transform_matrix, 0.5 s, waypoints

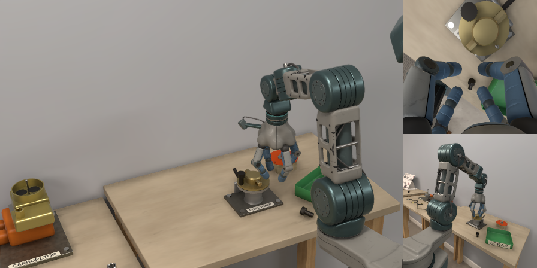R 526 -149 136, -1 1 -100, -37 -93 0, 44, tips 0 -31 157, 31 0 157, 0 31 158, -32 0 158. Base. Camera -461 1125 1142, 62 -62 -48, -72 -69 -4
matrix: 0.927 -0.374 -0.007 0.526 -0.374 -0.927 0.005 -0.149 -0.008 -0.002 -1.000 0.136; gripper: 0.044; thumb: 0.000 -0.031 0.157; index: 0.031 0.000 0.157; middle: 0.000 0.031 0.158; ring: -0.032 0.000 0.158
base: 0.000 0.000 0.000

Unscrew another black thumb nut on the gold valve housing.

matrix: 0.338 -0.941 0.000 0.614 -0.941 -0.338 0.001 -0.110 -0.001 -0.001 -1.000 0.142; middle: 0.000 0.032 0.158; ring: -0.031 0.000 0.157
